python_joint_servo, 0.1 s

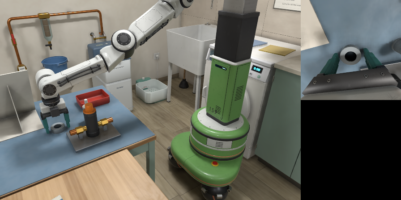R joints -15 59 53 25 -45 -76 -92, 966 -9 817, 0 0 -100, -100 5 0, 76. Torso joints 515. Camera 1068 933 1415, -46 -75 -48, -85 53 -1
arm.servo_j([-0.262, 1.038, 0.920, 0.431, -0.788, -1.322, -1.612])
arm.gripper.move(0.076)
torso.move(0.515)

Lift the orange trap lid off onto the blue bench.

arm.servo_j([-0.273, 1.035, 0.926, 0.457, -0.787, -1.336, -1.622])
